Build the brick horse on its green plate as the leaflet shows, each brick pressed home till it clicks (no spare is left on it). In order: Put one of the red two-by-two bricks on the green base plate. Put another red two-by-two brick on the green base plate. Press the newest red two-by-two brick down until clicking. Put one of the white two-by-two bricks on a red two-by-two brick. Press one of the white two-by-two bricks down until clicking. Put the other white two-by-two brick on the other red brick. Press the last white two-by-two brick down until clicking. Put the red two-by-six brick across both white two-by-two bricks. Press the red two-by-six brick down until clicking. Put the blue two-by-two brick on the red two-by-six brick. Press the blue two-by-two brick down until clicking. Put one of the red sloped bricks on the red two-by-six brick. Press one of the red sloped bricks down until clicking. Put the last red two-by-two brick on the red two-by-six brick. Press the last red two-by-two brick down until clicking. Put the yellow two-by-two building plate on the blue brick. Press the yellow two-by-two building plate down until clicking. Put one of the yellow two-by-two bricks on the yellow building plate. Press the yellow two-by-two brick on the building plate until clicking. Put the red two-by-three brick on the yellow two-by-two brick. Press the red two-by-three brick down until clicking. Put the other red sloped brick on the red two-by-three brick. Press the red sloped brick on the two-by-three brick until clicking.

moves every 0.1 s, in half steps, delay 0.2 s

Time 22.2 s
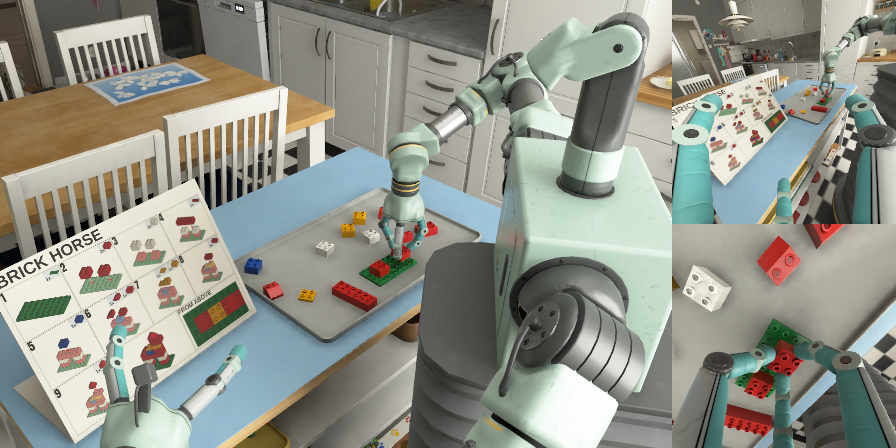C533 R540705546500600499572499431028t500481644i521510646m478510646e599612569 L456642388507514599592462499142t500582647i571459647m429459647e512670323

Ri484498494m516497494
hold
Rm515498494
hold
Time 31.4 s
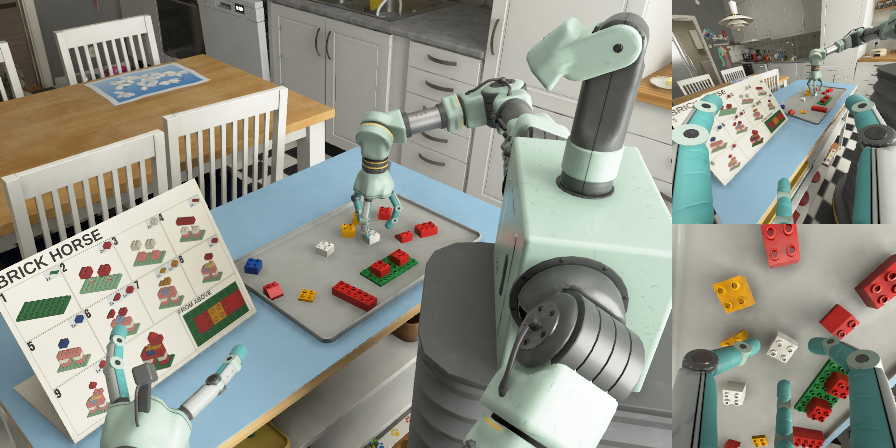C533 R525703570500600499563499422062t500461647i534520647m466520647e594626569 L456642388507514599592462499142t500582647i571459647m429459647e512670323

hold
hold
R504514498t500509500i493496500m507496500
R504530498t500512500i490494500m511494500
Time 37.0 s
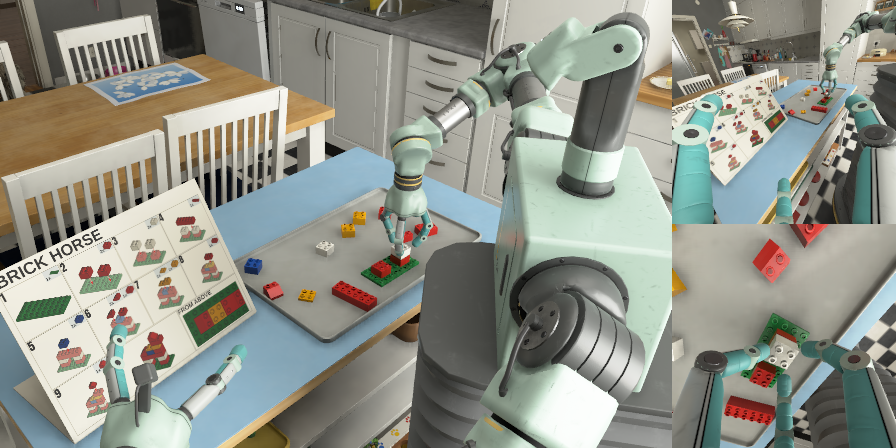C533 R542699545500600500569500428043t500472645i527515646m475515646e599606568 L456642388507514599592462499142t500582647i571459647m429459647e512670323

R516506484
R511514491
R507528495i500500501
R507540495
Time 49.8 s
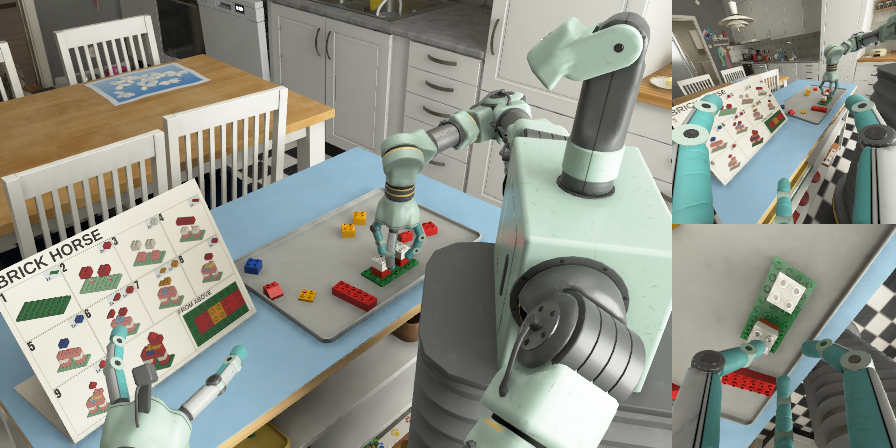C533 R536697529500600500570500429047t500467647i527515646m473516646e594632568 L457642388507514599592462499142t500582647i571459647m429459647e512670323

hold
R498482498t500493500i507504501m493504501
R489470493
R461474483500496500500i505503500m495503500
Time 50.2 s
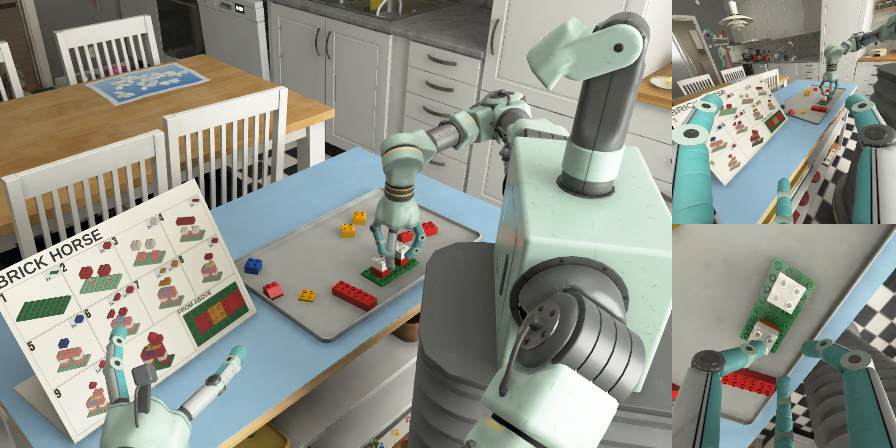C533 R535697529500600500570500429047t500468647i527516646m472516646e594632568 L456642388507514599592462499142t500582647i571459647m429459647e512670323

R432492473500492500500
R411512463500488500500
R400526459500488500500
R402532458500488500500e385564467
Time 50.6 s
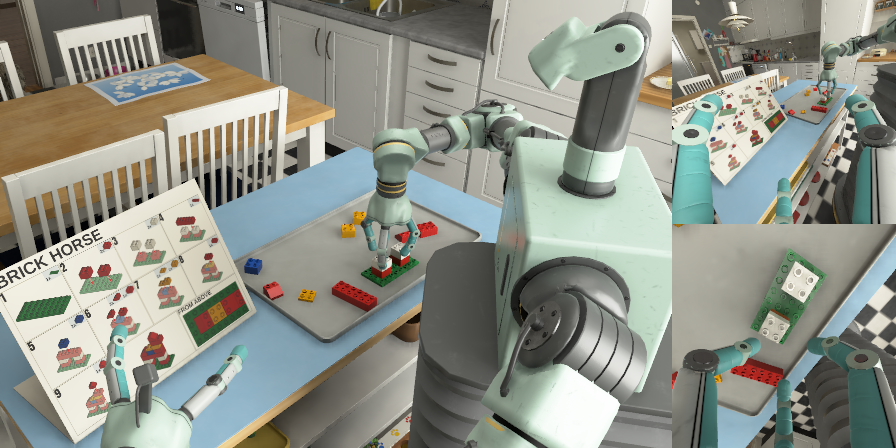C533 R529694527500600500572500430061t500461647i533519647m467519647e589637567 L457642388507514599592462499142t500582647i571459647m429459647e512670323

R406536460500488500500e393540469
R425532467502486500500e414520477
R445528477502486502500e437512482
R468520486500490502500e464508489
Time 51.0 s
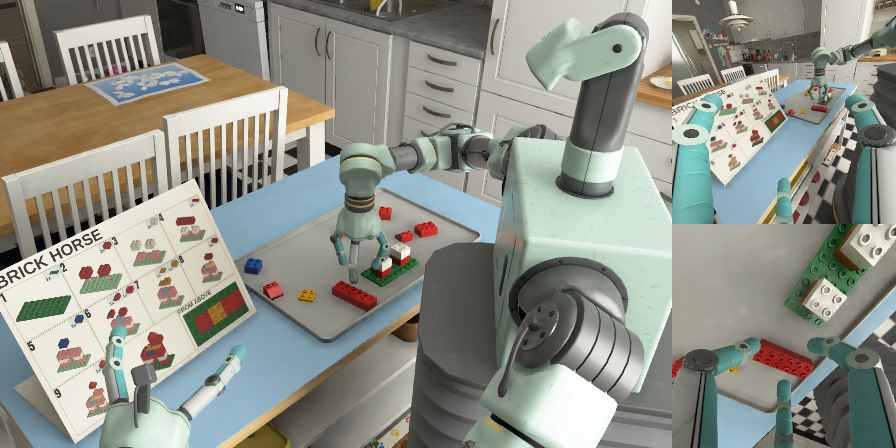C533 R514699520501600500576499435061t500461647i534519646m466519647e572649562 L456642388507514599592462499142t500582647i571459647m429459647e512670323

R483516492500492502500
hold
hold
hold
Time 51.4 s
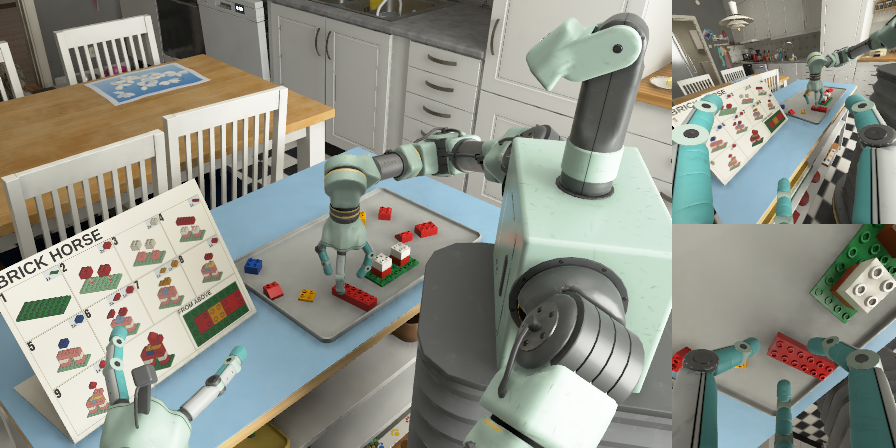C533 R508703518500600500580500440061t500461647i534519646m466519647e564650559 L456642388507514599592462499142t500582647i571459647m429459647e512670323

R502498500
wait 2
R504514499t500509500i493496500m507496500
R504530499t500512500i490494500m510494500
R502536500t500513500i490494500m510494500e501510496
R502530500t500513500i490494500m510494500e500502498
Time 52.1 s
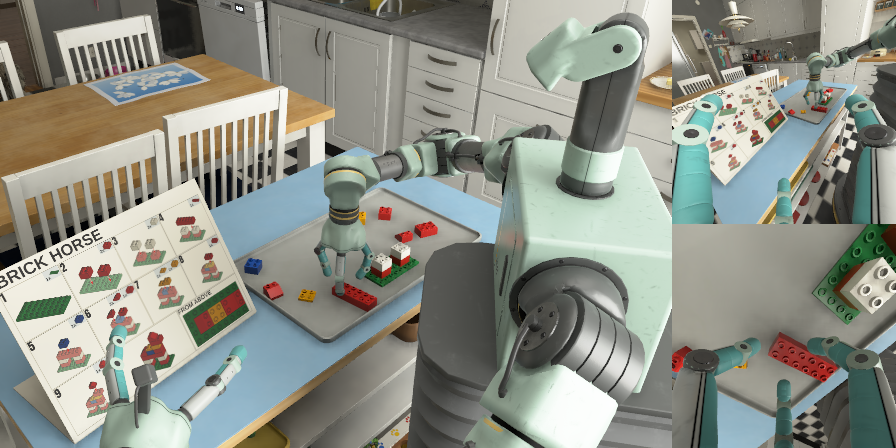C533 R508704518500600500580500440058t500463647i532518646m468519647e564651559 L456642388507514599592462499142t500582647i571459647m429459647e512670323

Rt500506500i491495500m509495500
R502506502t500501500i499500500m501500500
Rt500504498i494498497m506498497
Rt500509496i489495494m511495494
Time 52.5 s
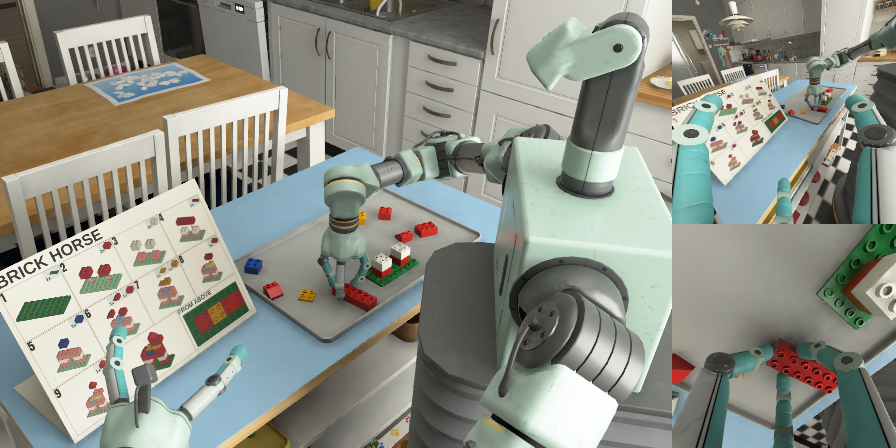C533 R508709518500600500580500440032t500478647i522512647m478512647e565652559 L456642388507514599592462499142t500582647i571459647m429459647e512670323

Rt500511495i486493493m515493493
hold
R502496500
R502490500500498500500
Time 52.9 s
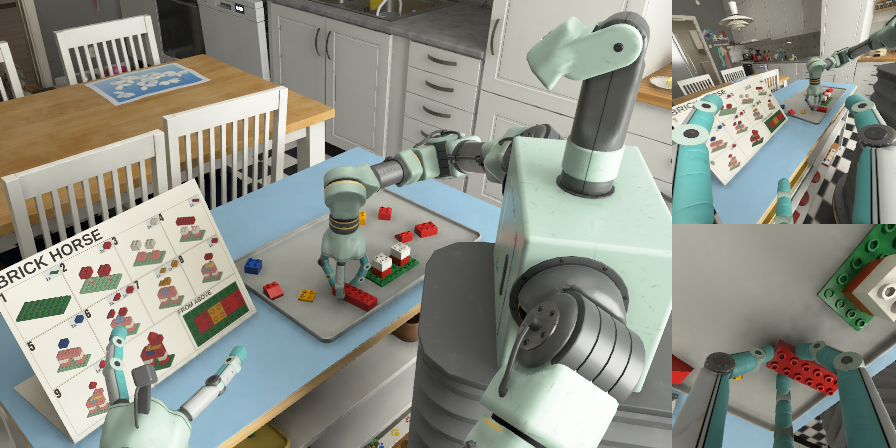C533 R508709518500600500580500440030t500479646i521511646m479512646e565651559 L456642388507514599592462499142t500582647i571459647m429459647e512670323

R504476499500486500500
R506462501500472500500
R515450510500450500500
R527444521500432500500
R540444529500420500500
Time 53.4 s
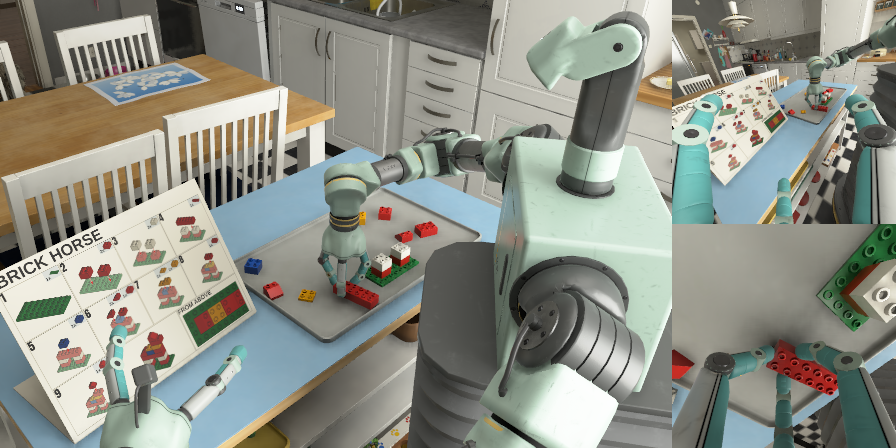C533 R508707518500600500583500445030t500479646i521511646m479512646e565650560 L456642388507514599592462499142t500582647i571459647m429459647e512670323

R549448534500414500500
R555454537498414500500i486495494m514494494
R557460539498414500500
R558464541500414500500
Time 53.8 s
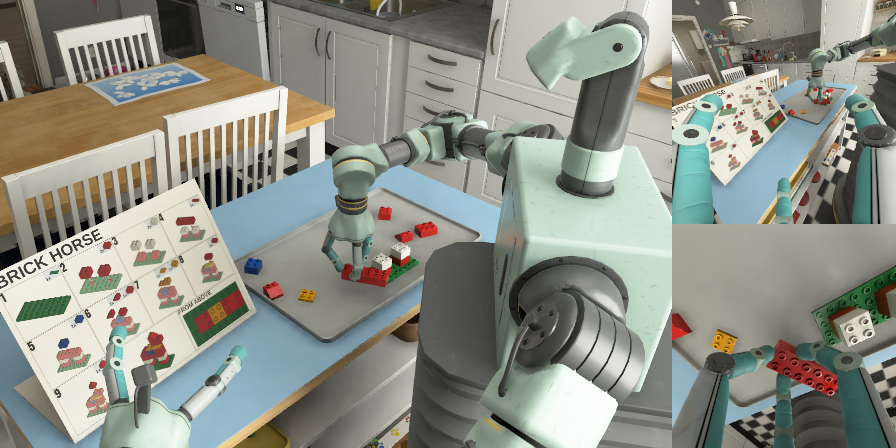C533 R513699522500600501598500480030t500479646i521511646m479512646e569641564 L456642388507514599592462499142t500582647i571459647m429459647e512670323

R560468543500412500500
R560480543500412500500
R560492543500414498500
R547510532500426498500
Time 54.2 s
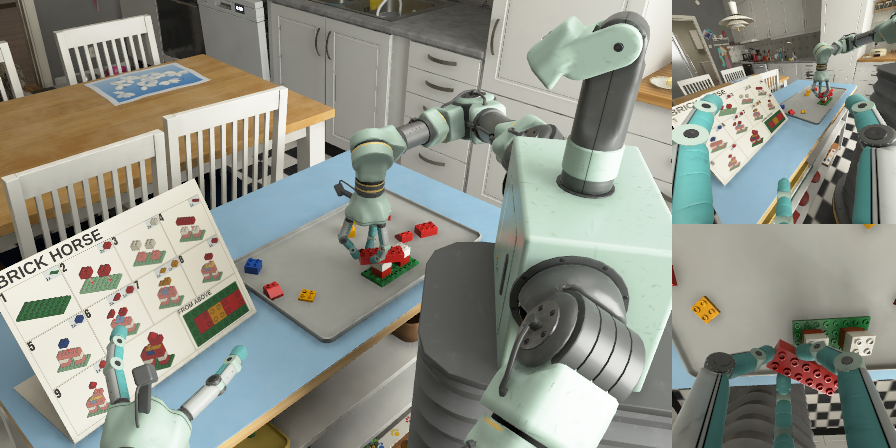C533 R521693528500600500597500526030t500480646i521512646m479512646e580631568 L456642388507514599592462499142t500582647i571459647m429459647e512670323

R533520522500440500500
R517522510500460500500
R509516505500476500500t500508497m515495494
R504508501
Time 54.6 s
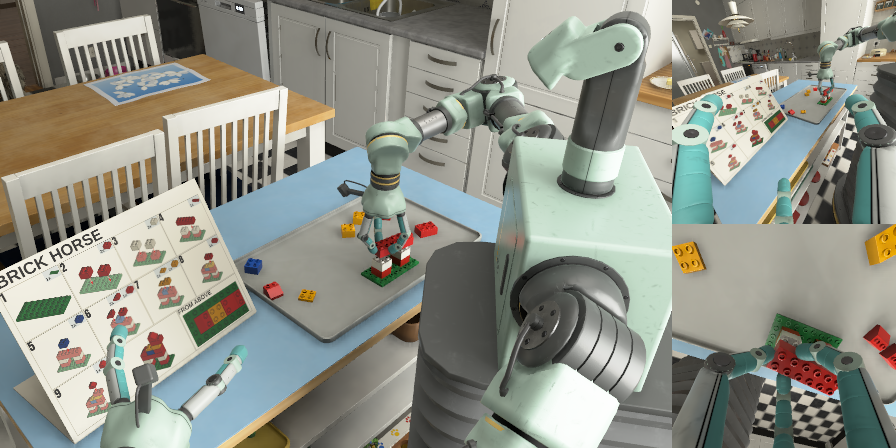C533 R529693534500600500577500563030t500480646i521512646m479512646e589624569 L457642388507514599592462499142t500582647i571459647m429459647e512670323

hold
hold
hold
hold
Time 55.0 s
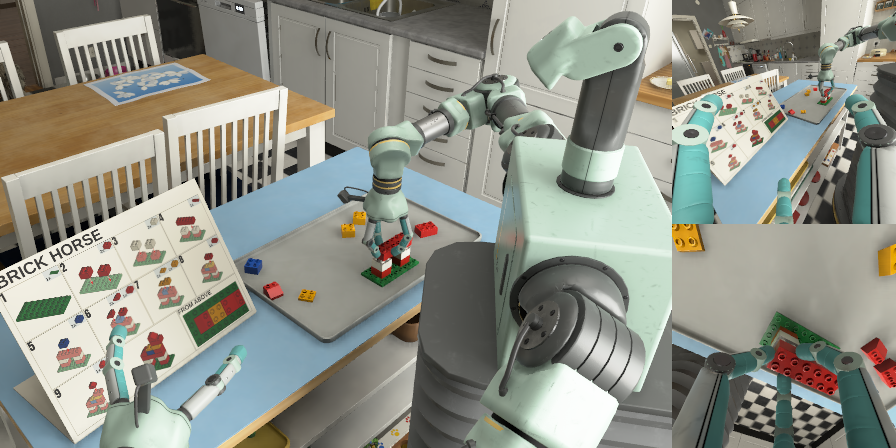C533 R530696535500600500570500571030t500480646i521512646m479512646e590623569 L456642388507514599592462499142t500582647i571459647m429459647e512670323

R500500498
hold
R500502498
R502504498
R502506498i485495494
R502506498
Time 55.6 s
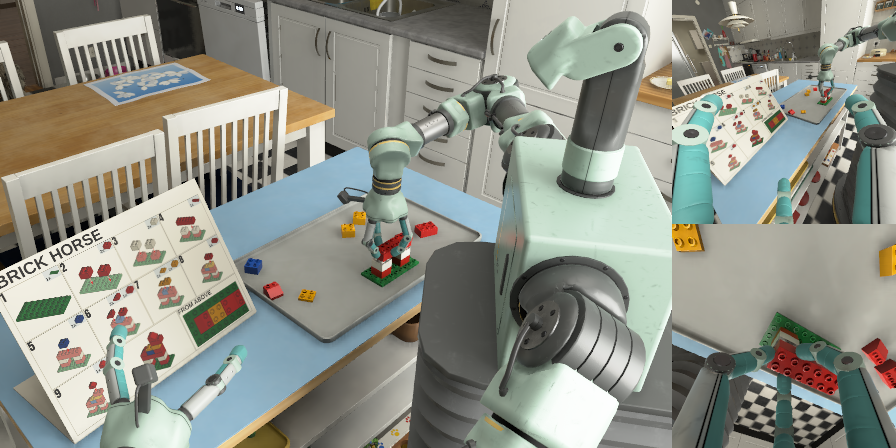C533 R530696535500600500570500571030t500480646i521512646m479512646e589624569 L456642388507514599592462499142t500582647i571459647m429459647e512670323

R502508500
R502510500
R502512500
R502512500
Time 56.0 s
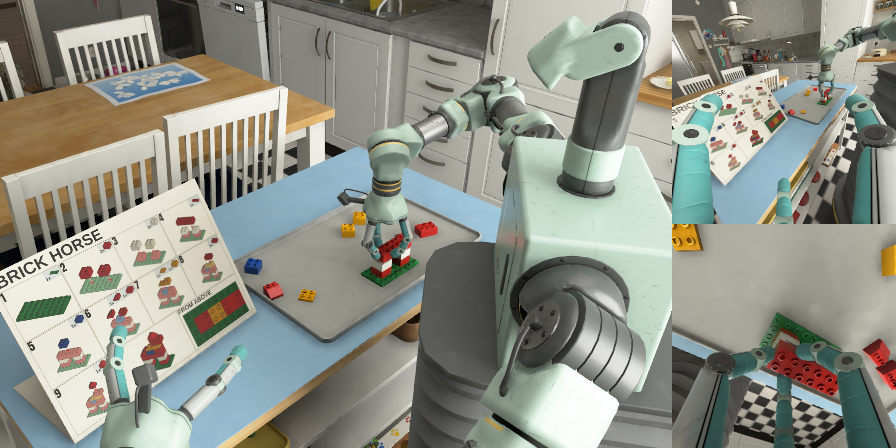C533 R530697534500600500570500571030t500480646i521512646m479513646e589624569 L457642388507514599592462499142t500582647i571459647m429459647e512670323

R502512500
R502512500500500500500
hold
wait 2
R504502499
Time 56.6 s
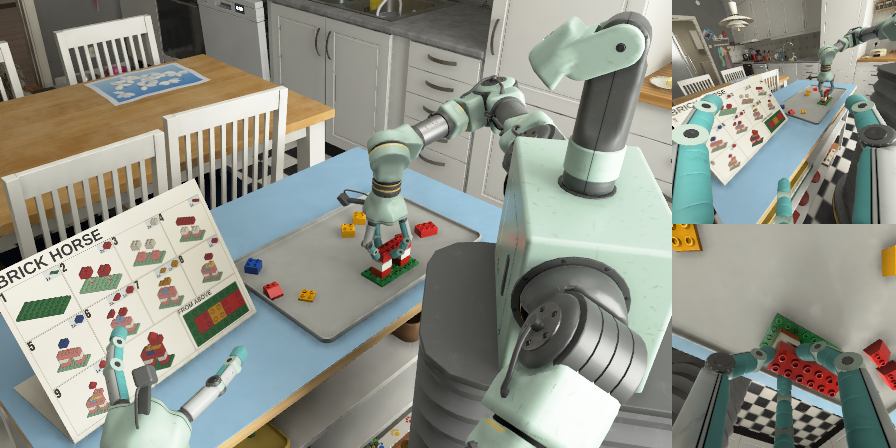C533 R529697534500600501571500571029t500481645i521512645m479513646e589625569 L457642388507514599592462499142t500582647i571459647m429459647e512670323

R504494499498502500500
R504492499t500506498i485496495m515495494
R502492500
R502494500i484495494m516494494
hold
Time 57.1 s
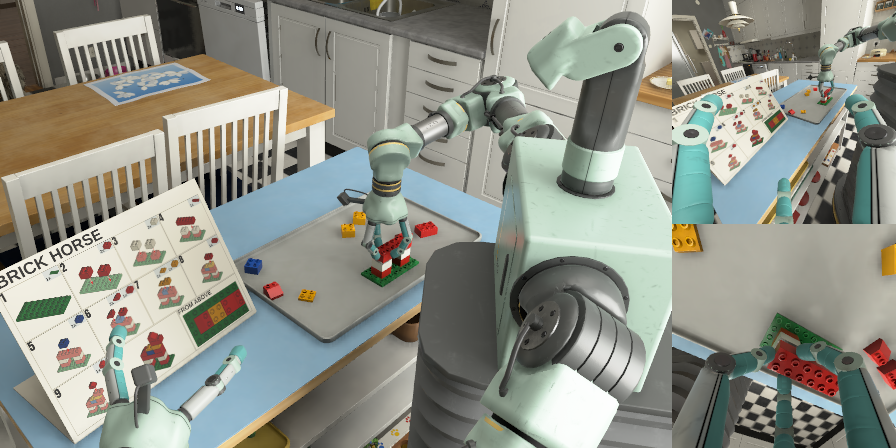C533 R529697534500600500571500570030t500480646i521513646m479513646e589624569 L456642388507514599592462499142t500582647i571459647m429459647e512670323

R502500498
hold
R500504500
R500504500
